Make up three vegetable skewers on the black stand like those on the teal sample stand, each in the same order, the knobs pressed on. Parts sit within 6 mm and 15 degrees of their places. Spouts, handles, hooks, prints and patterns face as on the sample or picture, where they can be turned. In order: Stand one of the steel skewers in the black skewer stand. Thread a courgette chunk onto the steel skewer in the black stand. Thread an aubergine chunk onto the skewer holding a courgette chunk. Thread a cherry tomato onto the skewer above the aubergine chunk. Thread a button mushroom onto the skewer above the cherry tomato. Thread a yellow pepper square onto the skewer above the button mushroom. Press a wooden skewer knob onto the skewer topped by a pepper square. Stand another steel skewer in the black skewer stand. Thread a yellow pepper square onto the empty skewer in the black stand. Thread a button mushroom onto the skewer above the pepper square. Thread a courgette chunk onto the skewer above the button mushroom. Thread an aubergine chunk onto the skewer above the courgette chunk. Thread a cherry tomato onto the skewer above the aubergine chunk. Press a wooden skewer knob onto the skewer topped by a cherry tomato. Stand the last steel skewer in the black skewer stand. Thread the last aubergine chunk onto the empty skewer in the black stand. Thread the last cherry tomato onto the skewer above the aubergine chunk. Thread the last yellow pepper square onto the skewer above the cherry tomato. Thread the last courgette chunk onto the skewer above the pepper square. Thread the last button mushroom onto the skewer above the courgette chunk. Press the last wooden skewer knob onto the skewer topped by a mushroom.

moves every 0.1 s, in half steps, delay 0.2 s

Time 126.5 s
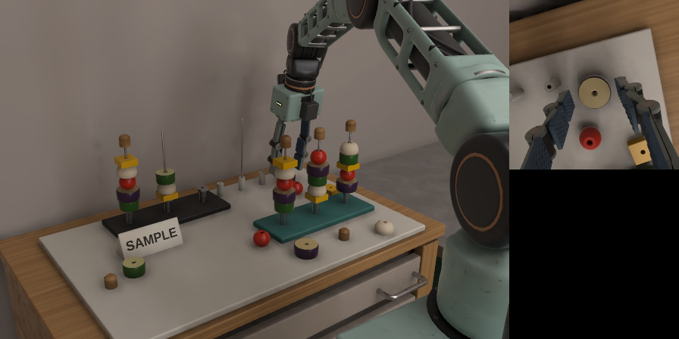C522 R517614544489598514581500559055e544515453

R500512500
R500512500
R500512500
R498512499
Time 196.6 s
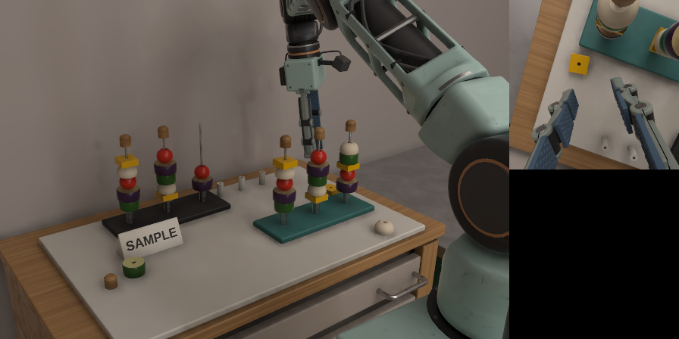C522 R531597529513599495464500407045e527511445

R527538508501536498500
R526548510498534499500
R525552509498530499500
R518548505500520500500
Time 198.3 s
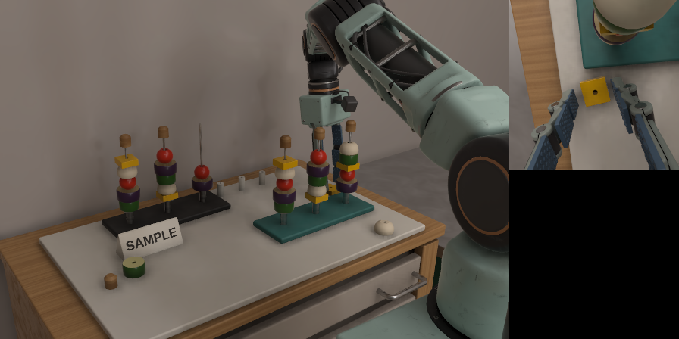C522 R540616531511599489429500429045e532525453

R500510500
R500506500
hold
R500500500500500500481
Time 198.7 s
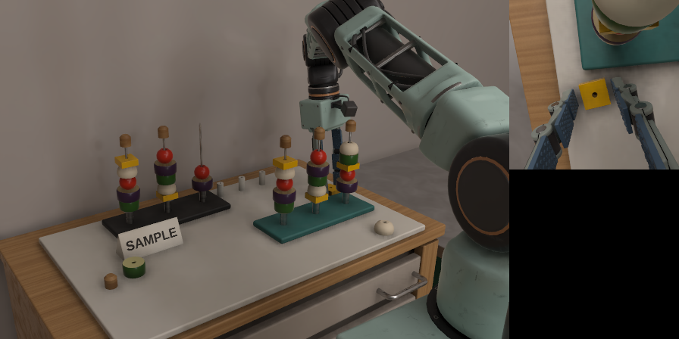C522 R540619531511599489429500429045e532526453

hold
hold
hold
hold
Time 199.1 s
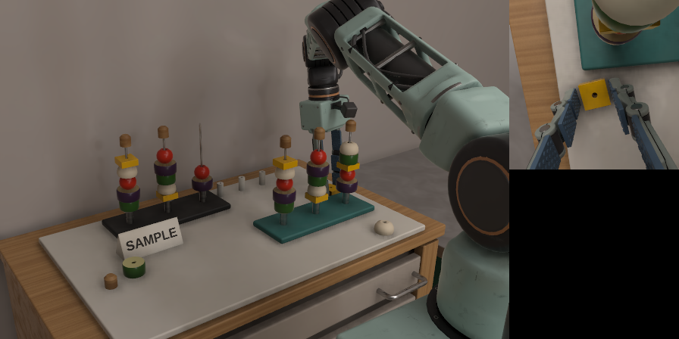C522 R540619531511599489429500429034e532526453

hold
R500484500500500500495
R496468498500496500500
R486456497500484500500
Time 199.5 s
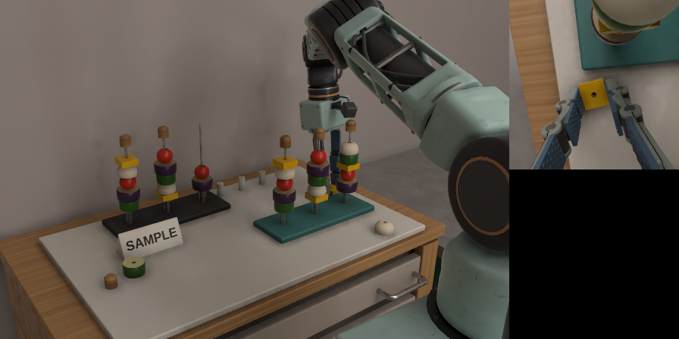C522 R540619531511599489429500429030e532526453

R476454494498472499500
R473458492499466497500
R470464493500464500500
R470470493500464500500
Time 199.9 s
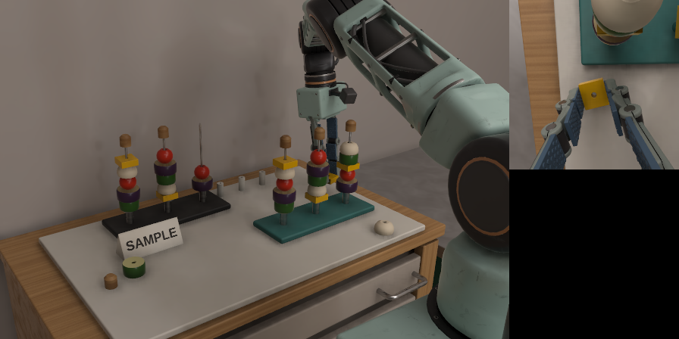C522 R538611530512599490437500422029e531521451

R472474494498464499500
R472474494500466500500
R471476491500464500500
R471476491500464500500
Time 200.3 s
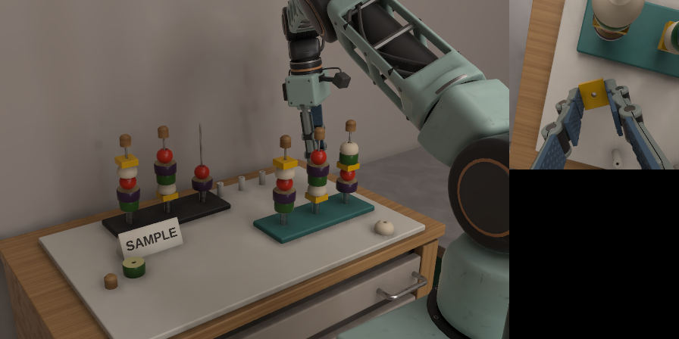C522 R531604528515599494461500408029e527515447

R470478493500464500500
R472478494500464500500
R473478492498464499500
R470478493500464500500
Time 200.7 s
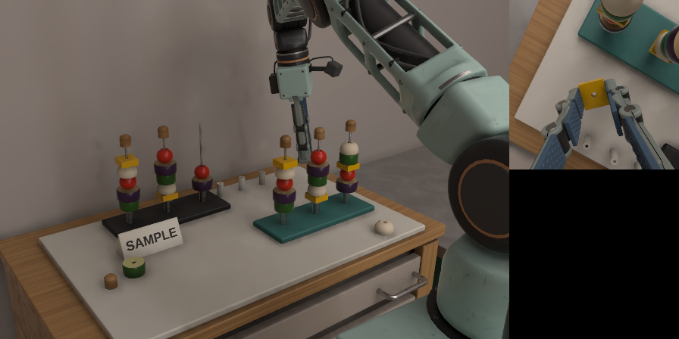C522 R525599527516599498487500401029e524510443

R470480493500464500500e486482481
R473480492500464500500
R473482492500464500500
R470482493500464500500
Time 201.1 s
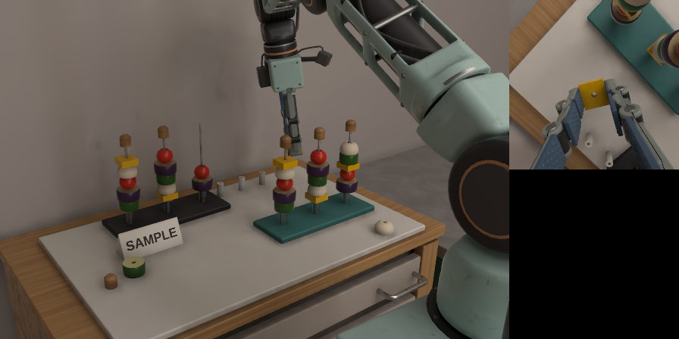C522 R519594525516599502514500401029e522506439

R470480493500464500500
R472480494500464500500
R473480492500464500500
R473482492498464499500
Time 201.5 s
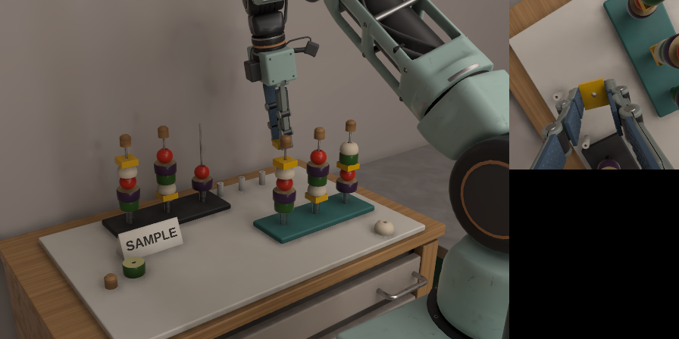C522 R512590523515599507541500409029e521501435

R472482494500464500500
R472482494500464500500
R473482492500464500500
R473482492500464500500
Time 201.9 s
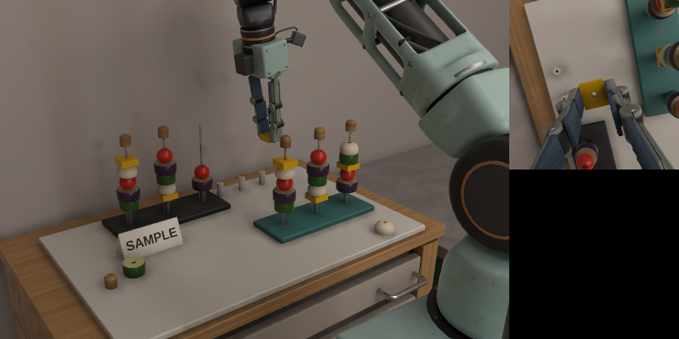C522 R506586522512599510564500423029e521498432

R473482492500464500500
R472482494500464500500
R472482494500464500500
R472482494500462500500
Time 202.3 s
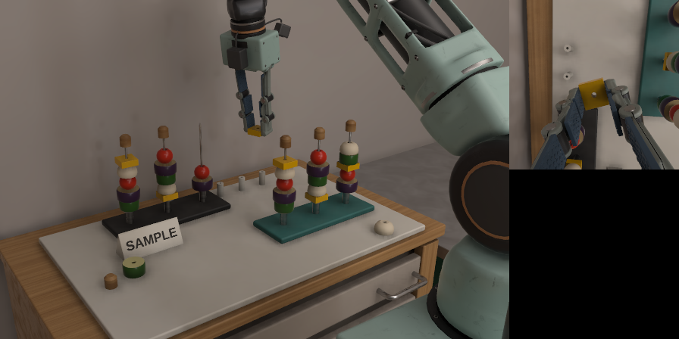C522 R500582520509599513583500444029e522494429

R473482492500464500500
R473482494500464500500
R472482494498464499500
R473482494498464499500
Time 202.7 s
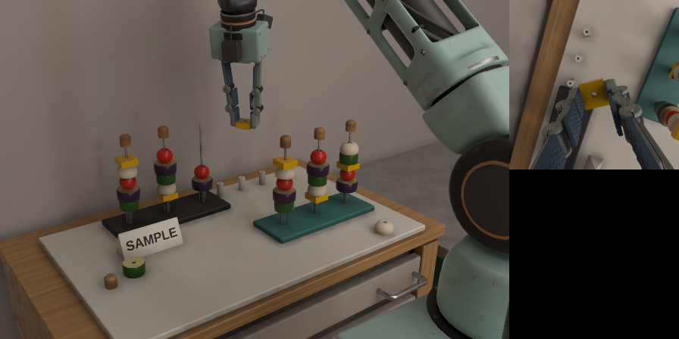C522 R494578519505599515595500469029e523492428

R472482494500464500500
R473482492500464500500
R473482492500464500500
R472482494499464502500
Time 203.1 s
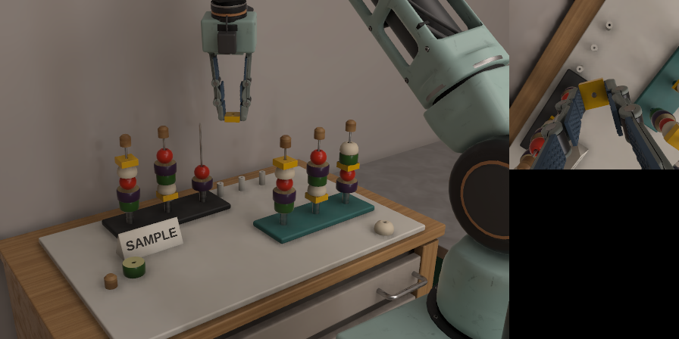C522 R488574517501599516600499496029e523491427

R473482494499464502500
R473482494500462500500
R472482494500464500500
R472482494500464500500
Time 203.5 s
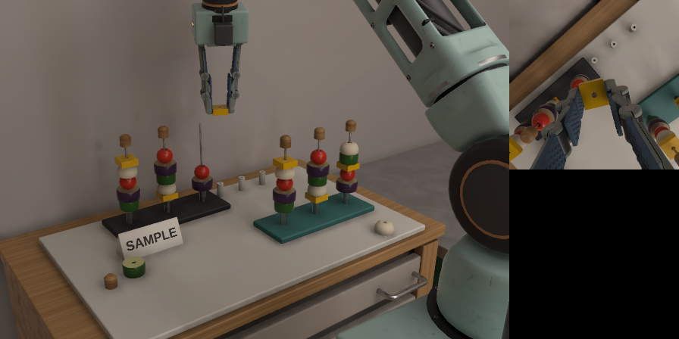C522 R482570516497599515597500523029e525491428

R473484494500464500500
R475484495500466500500
R480488496500472500500
R488492498500484500500
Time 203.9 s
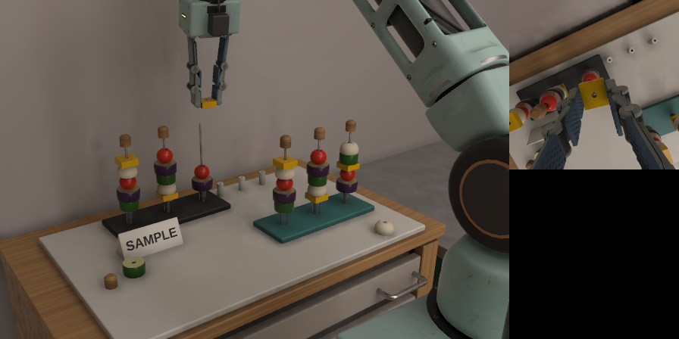C522 R476566515493599514587500549029e525492429

hold
hold
hold
R499512497
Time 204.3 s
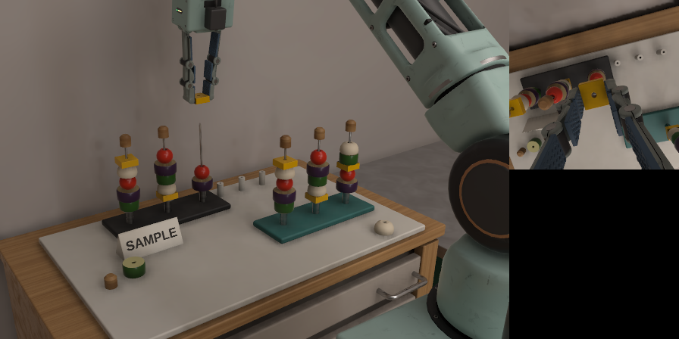C522 R473564514491599512580500560029e525493430

R501524494
R501530494
R503530495
R502528496
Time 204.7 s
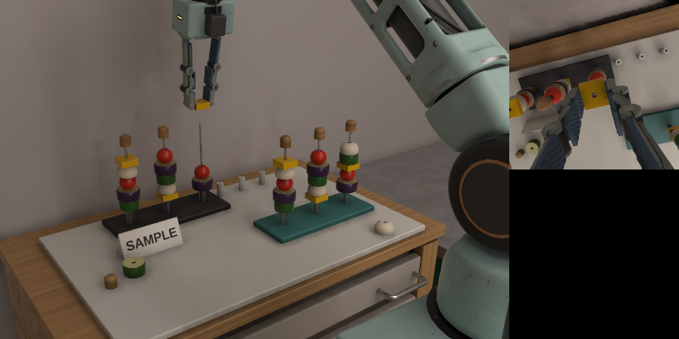C522 R473568513491599512580500560029e525492429

R500524500
R500522500
R500522500
R500526500
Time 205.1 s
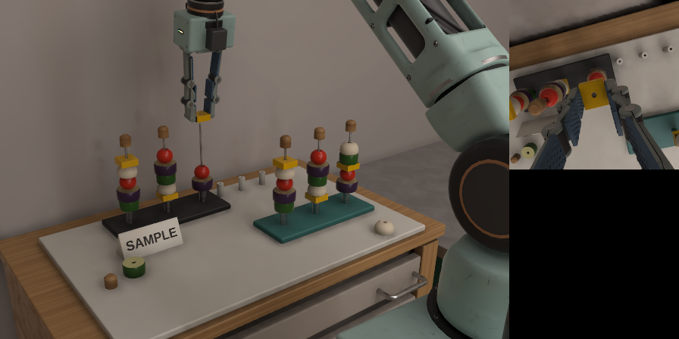C522 R473573513491599512580500560029e525492429

R501536498
R502558496
R502576496
R501582498
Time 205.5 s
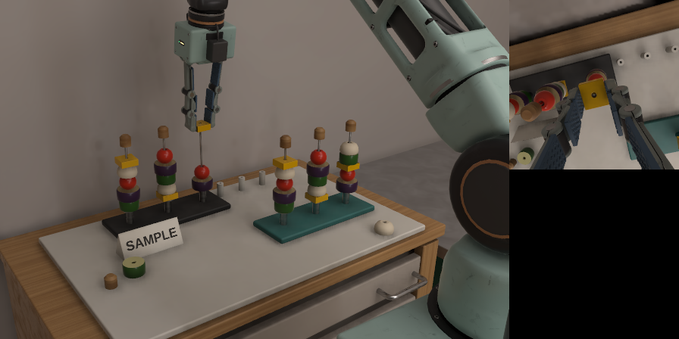C522 R473579513490599513580500560029e524493429

R503580499
R503566499
R501548498
R501528498
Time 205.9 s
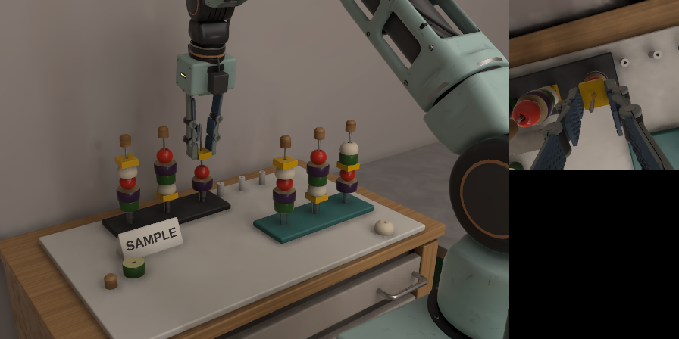C522 R474594512491599513580500560029e523496432

hold
hold
R502506501
R502504501498500499514
R500502500
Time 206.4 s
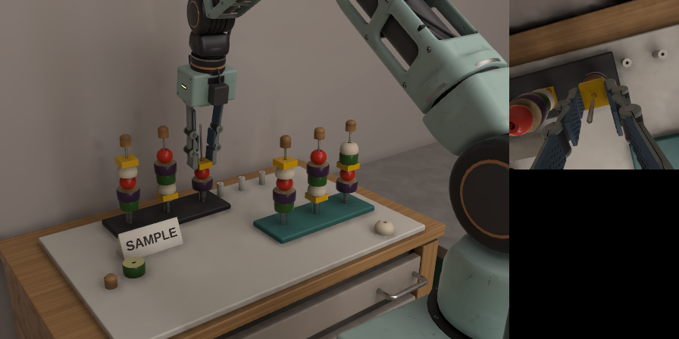C522 R474597512490599513580500560029e522497432

R500496500
R500480500
R500462500
R500438500
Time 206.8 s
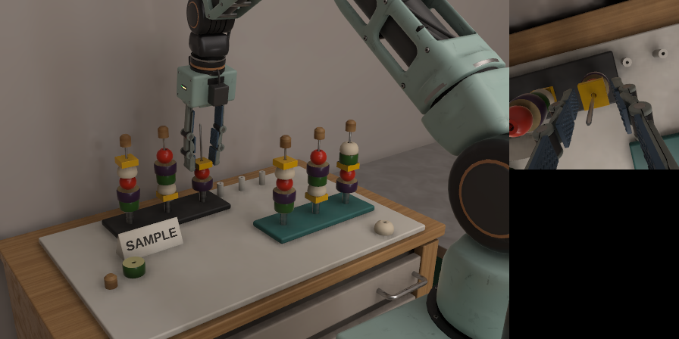C522 R474597512491599512580500560043e522497433

R499416497500500500506
R495404484500502500500
R489408466500506500500
R478436440500512500500
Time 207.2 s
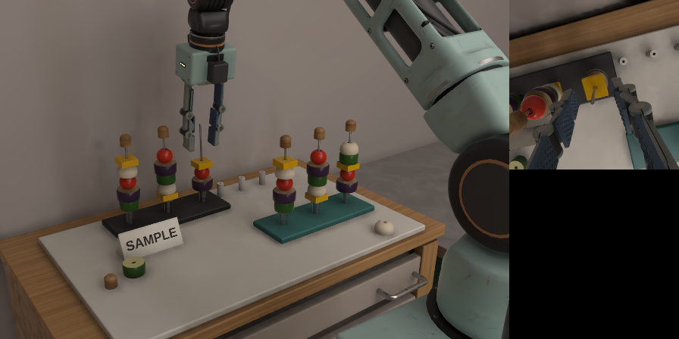C522 R474585512491599512580500560046e524494430

R470470417500516500500
R463500405500518500500
R463522402500520500500
R464534403500520500500
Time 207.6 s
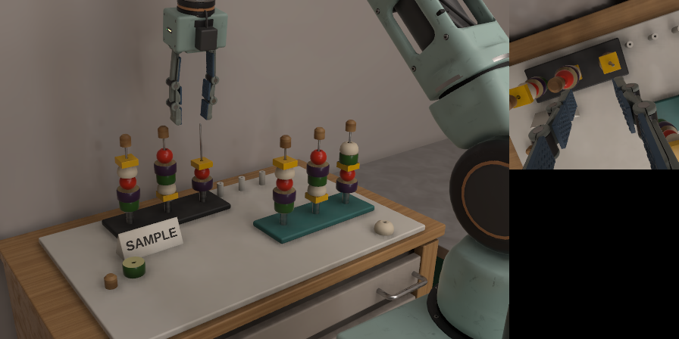C522 R469571500491599514584500554049e525484420

R463538405500520500500
R465540406500518500500
R466548408500518500500
R466554413500518500500
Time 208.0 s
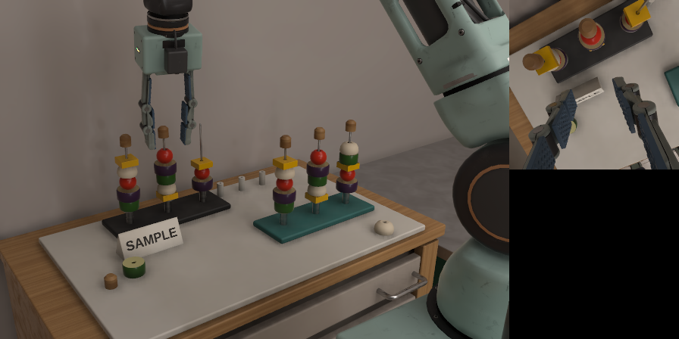C522 R462577479493599516592500540049e522478407

R469564419500516500500
R473576428500514500500
R478584440499512502500
R483588456499508502500
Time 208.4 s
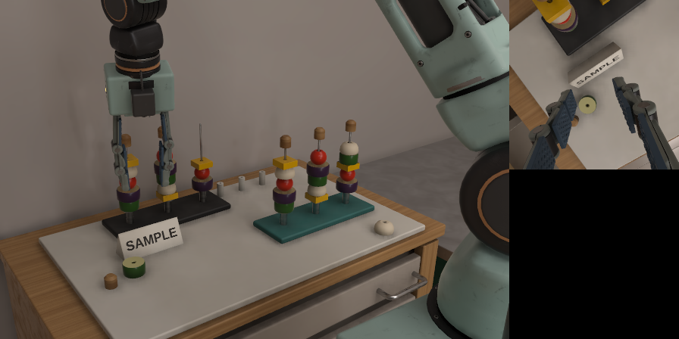C522 R455588460496598517596499528049e517478399

R489582474
R496566486498502499500
R498542495
R499520497
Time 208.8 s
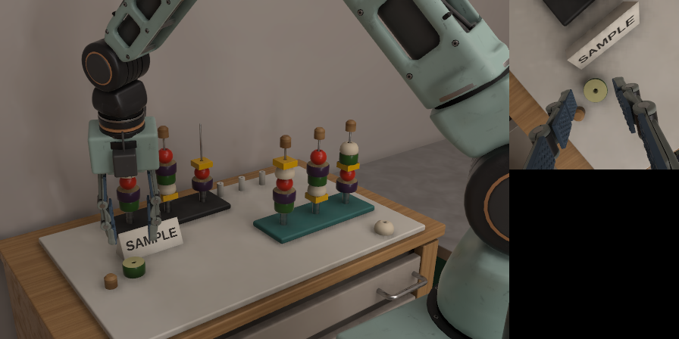C522 R451607450497598518598500522049e509483397

hold
hold
hold
hold
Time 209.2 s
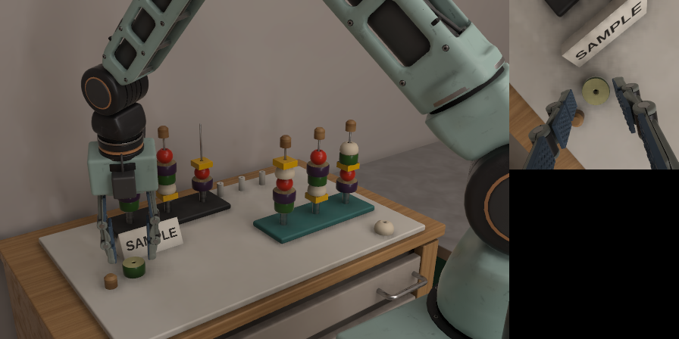C522 R451612449497599517598499521049e506486398

R502504501
R502510501
R500512500
R500512500
R500512500
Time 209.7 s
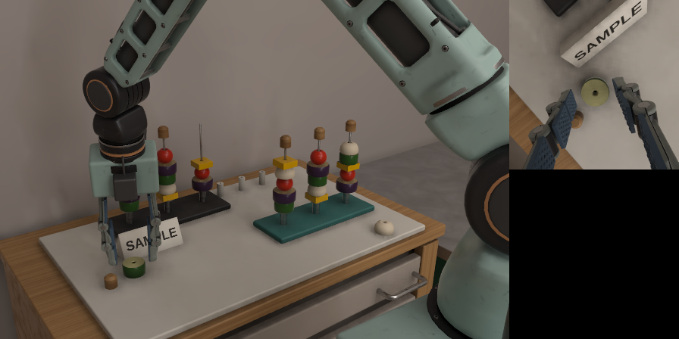C522 R451614450497599517598500521049e506486398

R500512500
R500510500
R501510498
R501512498
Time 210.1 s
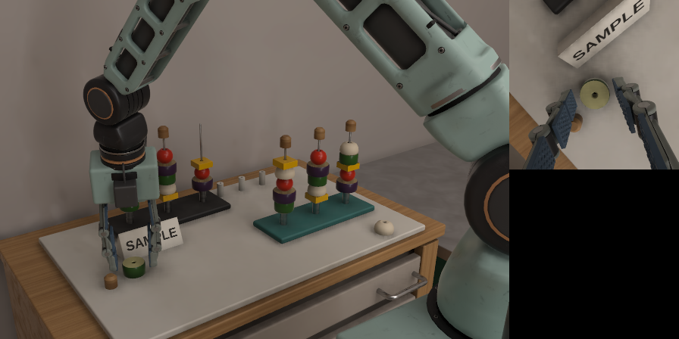C522 R451616450497599517598499521049e505487399

R500512500
R500508500
hold
hold
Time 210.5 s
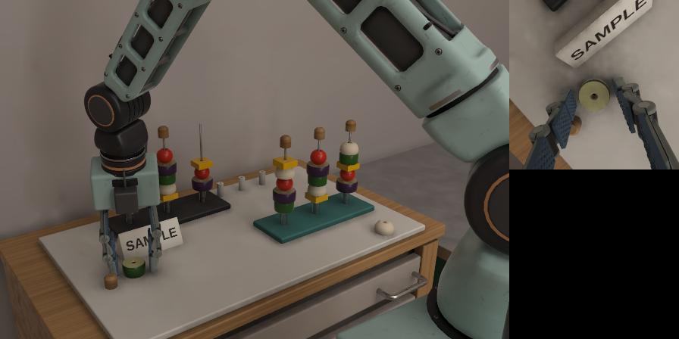C522 R451619449497599517598500521049e504488399

R500500500500500500481
hold
hold
hold
hold
